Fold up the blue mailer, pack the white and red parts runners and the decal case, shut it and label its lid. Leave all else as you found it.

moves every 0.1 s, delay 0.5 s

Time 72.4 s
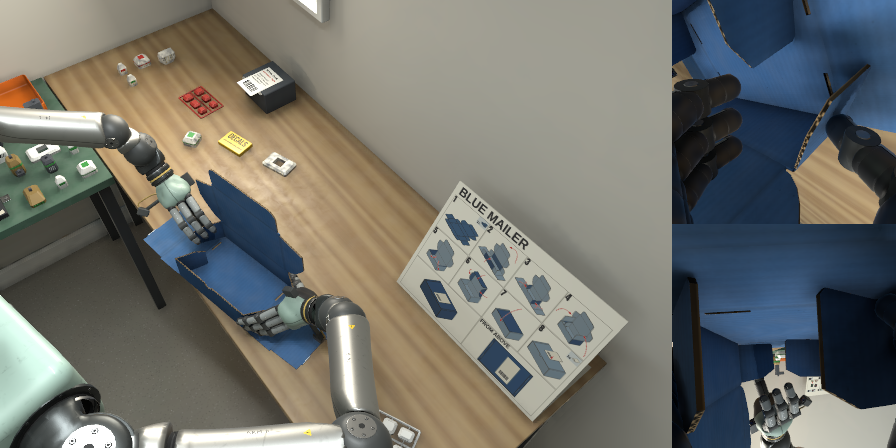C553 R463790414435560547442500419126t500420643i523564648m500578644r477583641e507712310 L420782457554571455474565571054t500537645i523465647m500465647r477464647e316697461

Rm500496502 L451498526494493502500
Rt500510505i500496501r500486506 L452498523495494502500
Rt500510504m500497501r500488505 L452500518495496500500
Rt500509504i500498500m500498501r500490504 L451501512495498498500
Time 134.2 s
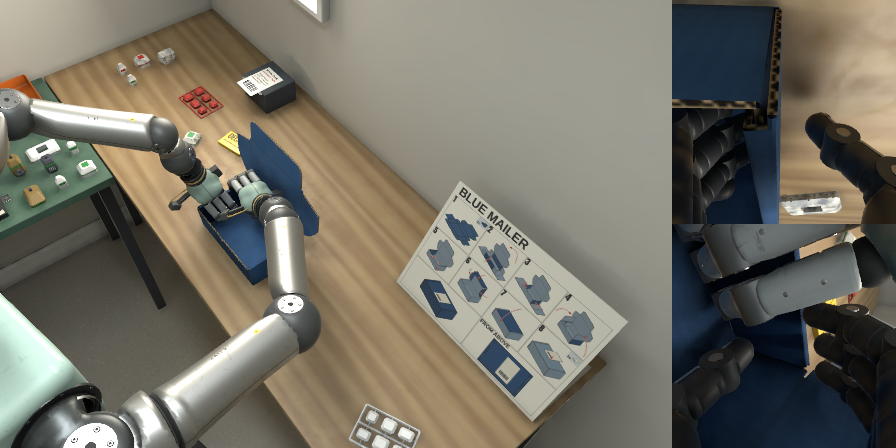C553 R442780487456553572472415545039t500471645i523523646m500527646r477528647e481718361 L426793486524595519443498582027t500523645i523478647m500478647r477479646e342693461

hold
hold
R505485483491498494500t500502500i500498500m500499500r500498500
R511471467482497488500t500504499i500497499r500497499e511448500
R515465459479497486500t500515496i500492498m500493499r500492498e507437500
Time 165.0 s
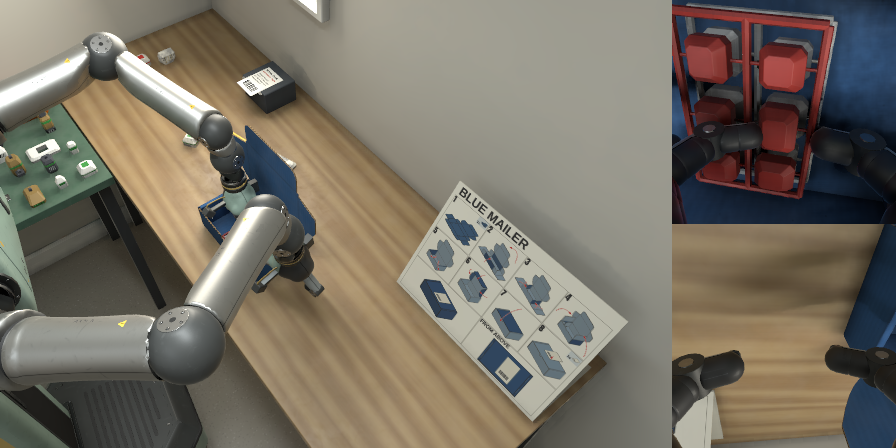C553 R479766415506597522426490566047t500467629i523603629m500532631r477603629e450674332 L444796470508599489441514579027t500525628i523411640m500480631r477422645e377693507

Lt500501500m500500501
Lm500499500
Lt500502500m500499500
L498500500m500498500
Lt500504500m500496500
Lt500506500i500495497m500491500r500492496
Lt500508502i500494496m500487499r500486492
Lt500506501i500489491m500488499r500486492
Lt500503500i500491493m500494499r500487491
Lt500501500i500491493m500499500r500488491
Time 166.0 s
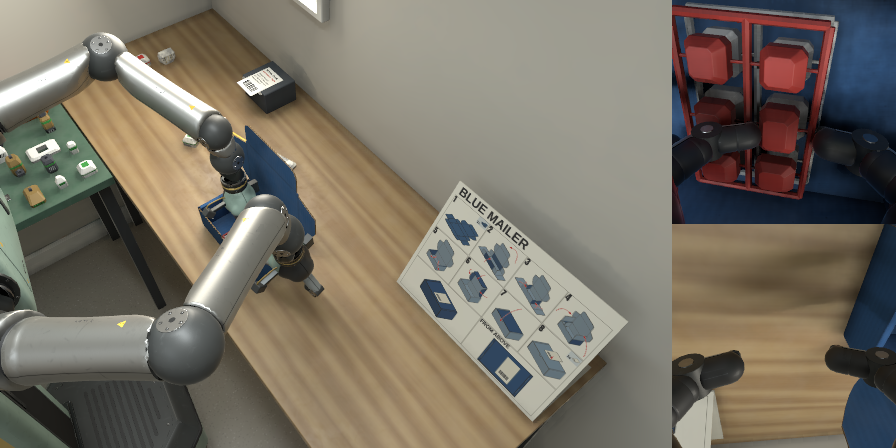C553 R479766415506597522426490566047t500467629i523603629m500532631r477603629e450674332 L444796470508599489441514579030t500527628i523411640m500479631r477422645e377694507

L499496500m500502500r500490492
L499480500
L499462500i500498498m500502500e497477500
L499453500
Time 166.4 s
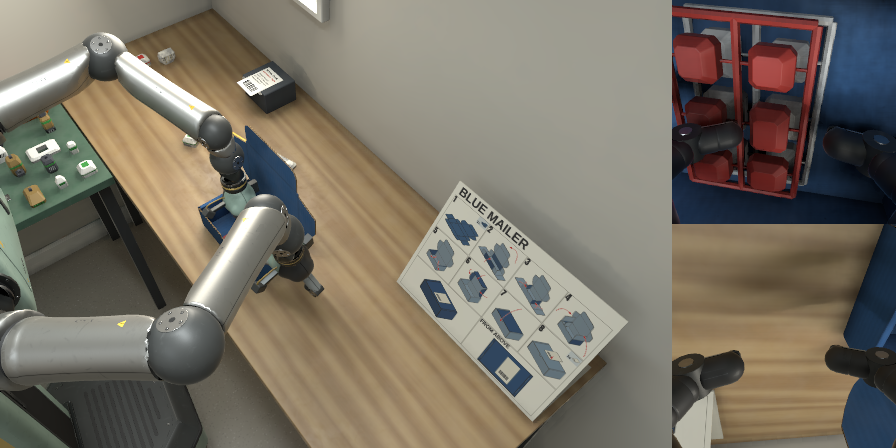C553 R479766415506597522426490566047t500467629i523603629m500532631r477603629e450674332 L444796470508599489441514579049t500533629i523405636m500467630r477409638e377694507

L498453500r500499499
L498455500i500497497
L499460500
L499475500
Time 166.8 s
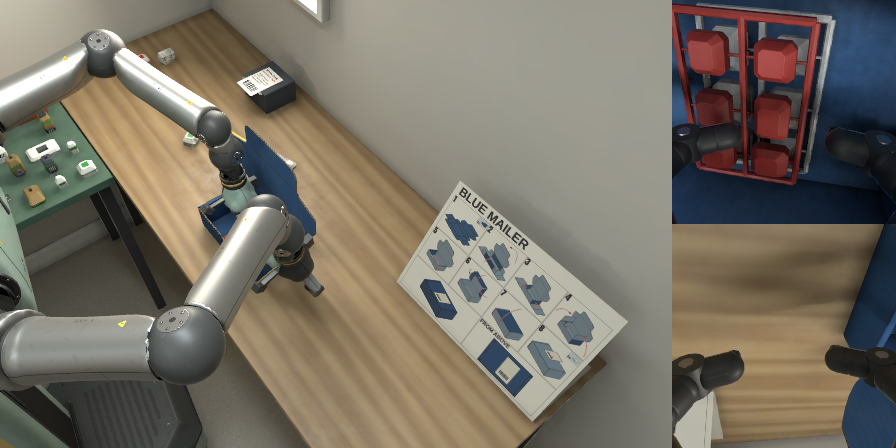C553 R479766415506597522426490566047t500467629i523603629m500532631r477603629e450674332 L444790470509599489441514579048t500534629i523400631m500467630r477399630e376692507

hold
hold
hold
hold
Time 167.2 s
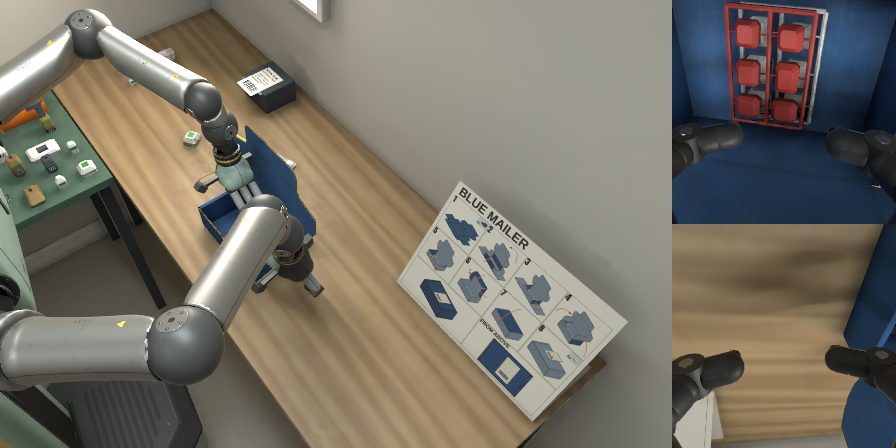C553 R479766415506597522426490566047t500467629i523603629m500532631r477603629e450674332 L444771470509599489441514579048t500534629i523400631m500468630r477398629e373680508

hold
hold
hold
Lt500501502i500498498m500499502r500501501
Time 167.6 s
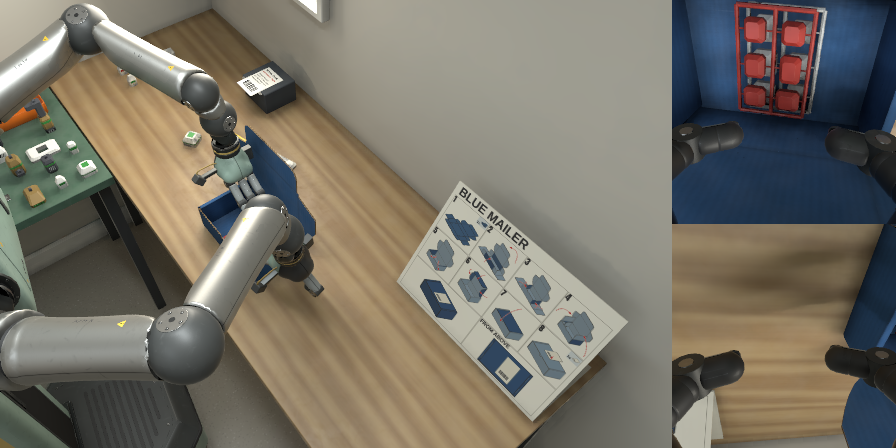C553 R479766415506597522426490566047t500467629i523603629m500532631r477603629e450674332 L444767470509599489441514579048t500534629i523400631m500468630r477398629e372677507

Lt500509510i500505504m500490510r500508506
Lt500523516i500515510m500474516r500518513
Lt500536514i500522513m500468514r500525515
Lt500534507i500516509m500472507r500522512
Lt500523501i500508503m500485502
Li500500499m500491500
Lm500495499
Li500496497
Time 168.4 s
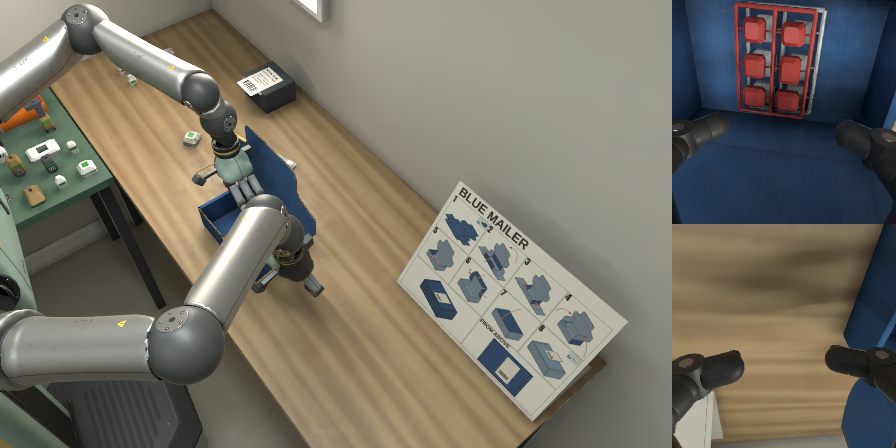C553 R479766415506597522426490566047t500467629i523603629m500532631r477603629e450674332 L444767470508599489441514579077t500547641i523410639m500451643r477408637e372677507

L498487500501502499500t500496501i500502498m500504500r500505501
L498465500504506496500t500495500i500504497m500505500r500506500e493477497
L498448500506509493500t500491500i500507497m500508500r500509500e488464495
L497444499506510493500t500490500i500507498m500504500r500509500e486458491
L497444499506511494500t500490500i500508499m500506500r500510500e486460489
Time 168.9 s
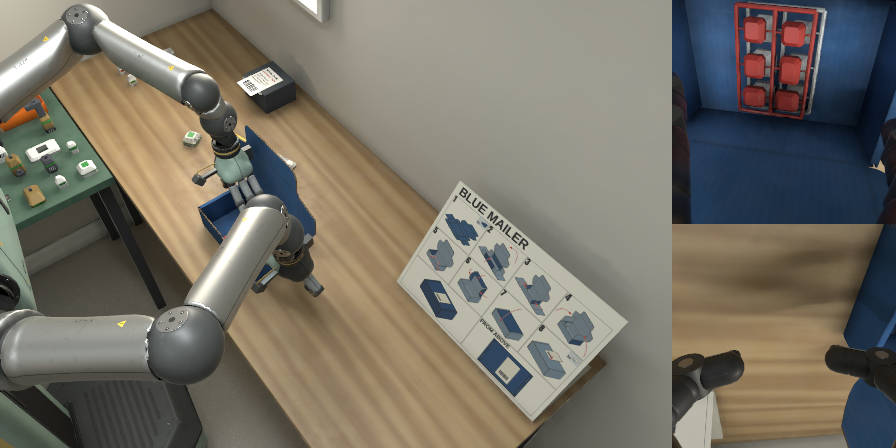C553 R479766415506597522426490566047t500467629i523603629m500532631r477603629e450674332 L444767470508599489441514579126t500575645i523427649m500428647r477426646e372677507

L498445499507511494500t500492500i500509500m500507500r500510500e486466489
L498448501506510494500t500493500i500510500m500510500r500511500e484468489
L497454504506509495500t500494500i500510500m500511500r500505500e482468488
L495462511505510496500t500494499i500510500m500512500r500505500e482475492
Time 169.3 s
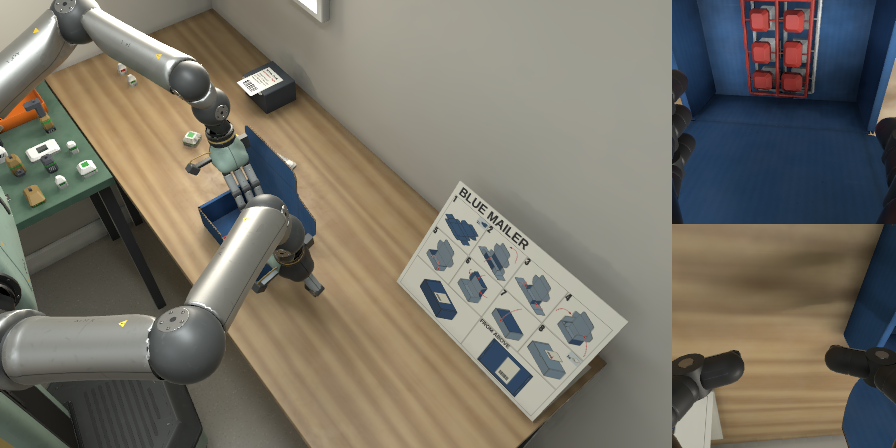C553 R479766415506597522426490566047t500467629i523603629m500532631r477603629e450674332 L444754470513599493448513584120t500570645i523433648m500433647r477432647e369668507

L493471519505510497500t500494499i500504500m500505500r500505500
L491482532505511499500t500493499i500504500m500505500
L489491543505512500500t500494500m500503500r500505500
L487497550504513501500t500499500i500504500m500504500r500502500
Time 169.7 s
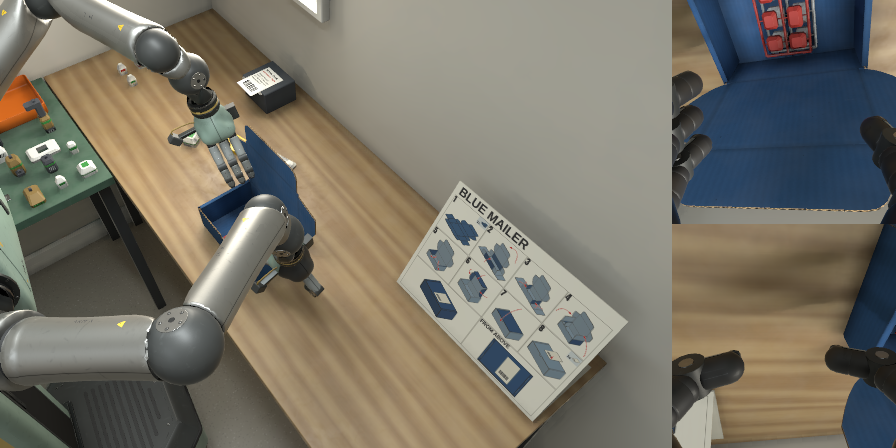C553 R479766415506597522426490566047t500467629i523603629m500532631r477603629e450674332 L444730470522597499463509593101t500560646i523443647m500441647r477444647e361652503

L486498552505513502500t500502500i500501500m500501500e483501512
L485499554505513502500t500499500m500501500r500501500e484500510
L485499552505513501500t500498500i500501500m500501500e486502509
L486499554505513501500t500489500i500505500m500505500r500506500e488503508
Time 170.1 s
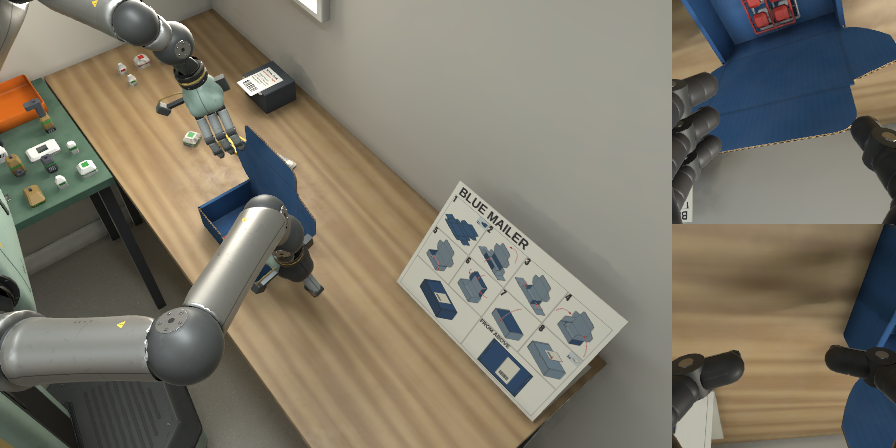C553 R479766415506597522426489566047t500467629i523603629m500532631r477603629e450674332 L442717478527596503479503598085t500553645i523451647m500450647r477450647e352644503

L486499554506514502500t500498500i500500499m500501500r500501500
L486499552506513502500t500499500i500499500m500499500
L486499552505513501500i500497500r500498500
L487501549505513501500
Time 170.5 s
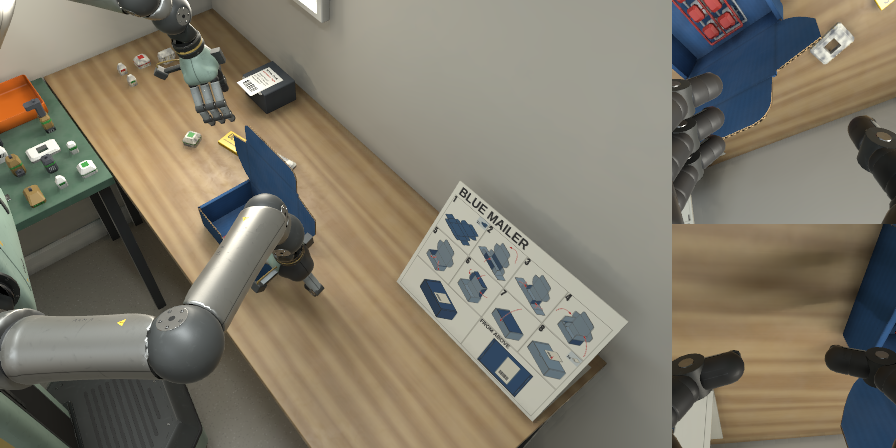C553 R479766415506597522426490566047t500467629i523603629m500532631r477603629e450674332 L437717501525597504498496600081t500552645i523453647m500453647r477452647e344644509

L488504543505512502500r500499500e504509505
L490512535504510503500
L493520525502509503500
L496531515501508503500e512520510
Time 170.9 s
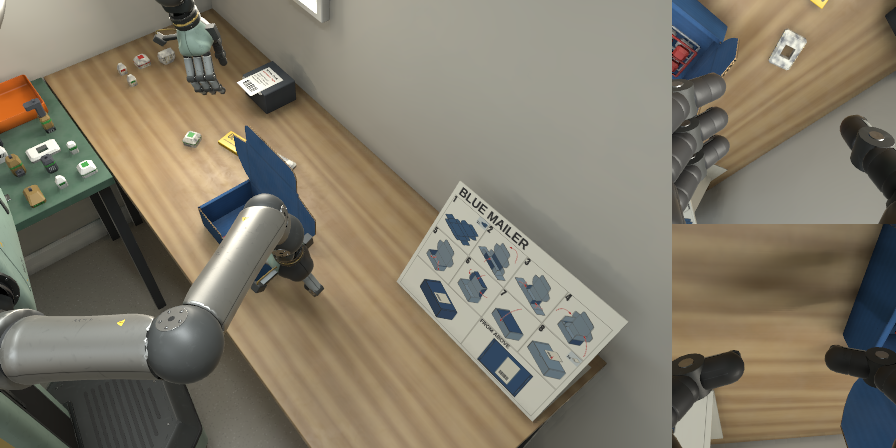C553 R479766415506597522426490566047t500467629i523603629m500532631r477603629e450674332 L431717524524597506519489598075t500547645i523455646m500455647r477455647e338645512

L498542507500507504500e514525511
L499551503500506505500e518529511
L500554500499506506500e520531509
L500553499499506506500e521530506
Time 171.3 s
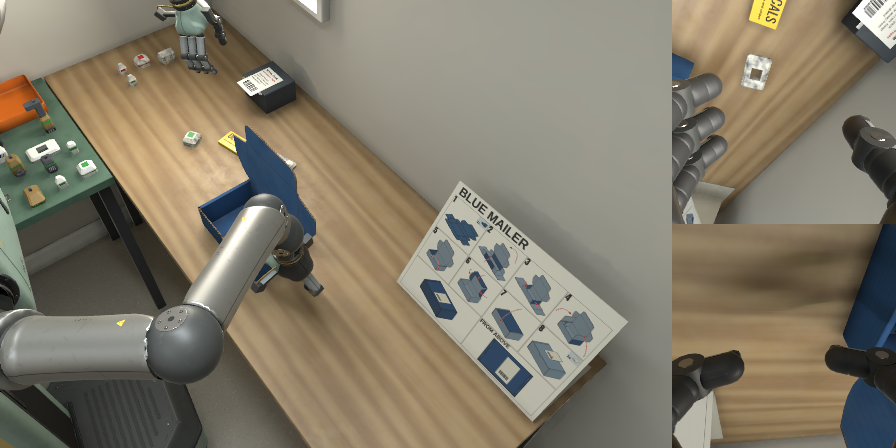C553 R479766415506597522426490566047t500467629i523603629m500532631r477603629e450674332 L426720544522597508536485592077t500549645i523453647m500453647r477454647e338649515

L500553499499506505500e522531504
L500554498499506505500e523533502
L500554499499506505500e525536500
L500552499498506505500e525536497
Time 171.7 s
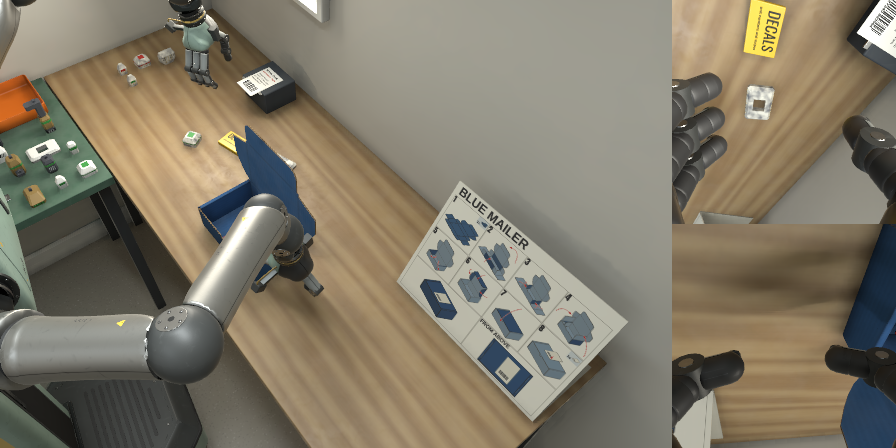C553 R479766415506597522426490566047t500467629i523603629m500532631r477603629e450674332 L425737549516598505547487587077t500549645i523453647m500453647r477453647e343659519

L500551499498505505500e526537494
L500537499500504504500e521528493
L499516499
hold
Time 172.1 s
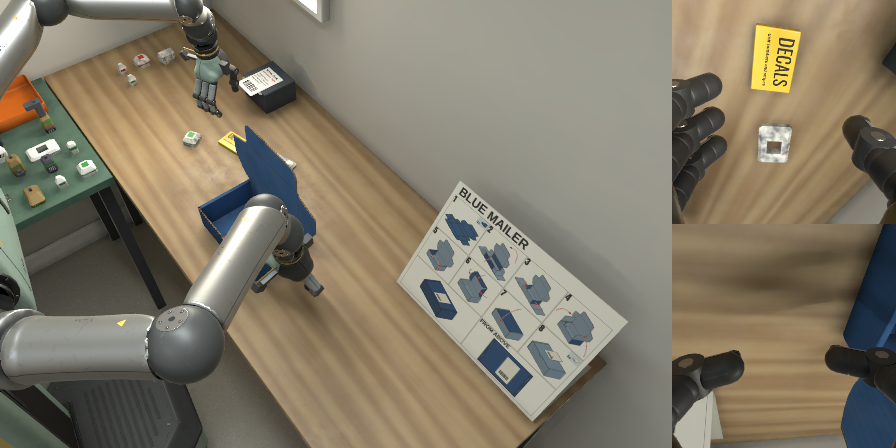C553 R479766415506597522426490566047t500467629i523603629m500532631r477603629e450674332 L425762549508600502556494583077t500549645i523453647m500453647r477453647e351672521

hold
hold
hold
hold
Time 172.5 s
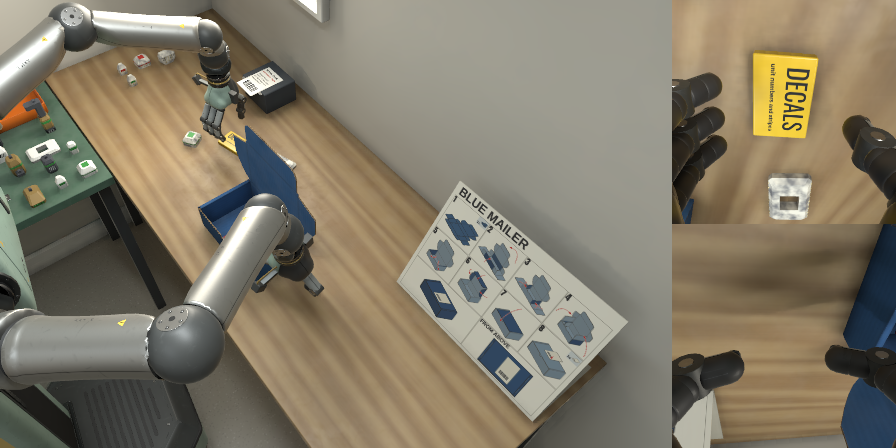C553 R479766415506597522426490566047t500467629i523603629m500532631r477603629e450674332 L426783549500600500563500578077t500549645i523453647m500453647r477453647e360686520

L499499498
hold
hold
L499499499
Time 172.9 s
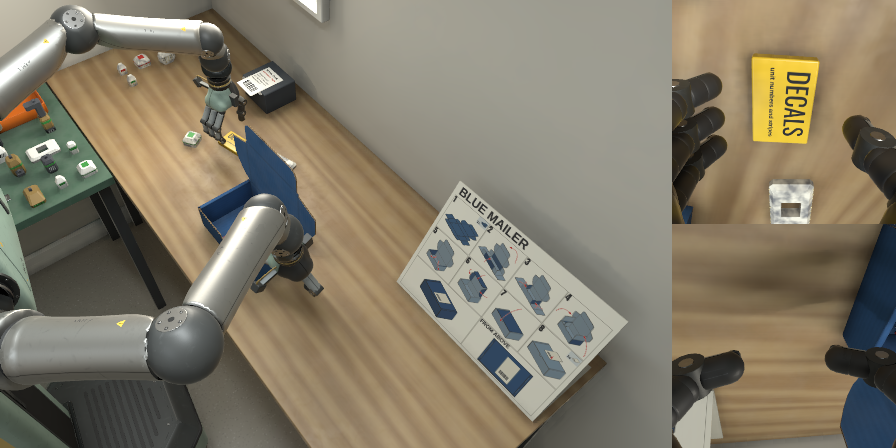C553 R479766415506597522426490566047t500467629i523603629m500532631r477603629e450674332 L426783549500600500563500578077t500549645i523453647m500453647r477453647e360686520

hold
L500501499
L503510496499500500500
L506519494499499500500
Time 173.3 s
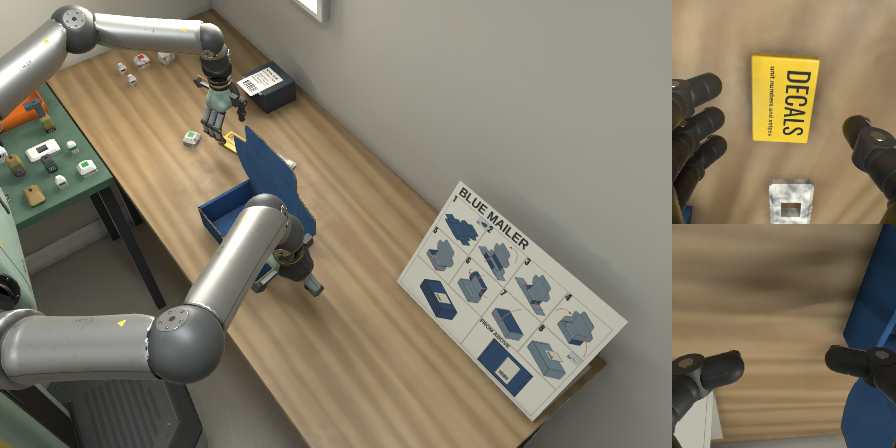C553 R479766415506597522426490566047t500467629i523603629m500532631r477603629e450674332 L426783548500600500563500578077t500549645i523453647m500453647r477453647e360686520

L506521495
L503519497
L500517498e507517497
L499514499e506518498
L498508499
